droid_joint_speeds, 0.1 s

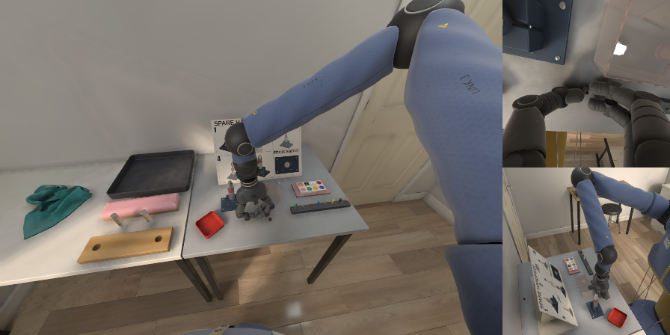R joints 113 9 -118 124 -65 12 -93, 523 18 4, -6 -15 -99, 40 -91 11, 6, tips 0 -15 159, 15 13 160, -15 14 160. Torso joints 574. Base. Camera 140 5 598, 75 7 -66, 9 -100 0

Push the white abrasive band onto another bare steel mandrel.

[0.00, 0.00, 0.00, 0.00, 0.00, 0.00, 0.00, 1.00, 0.000, 0.013, 0.000, 0.000, -0.015, 0.000, 0.000, -0.014, 0.000, 0.000, 0.000, 0.000, 0.00]
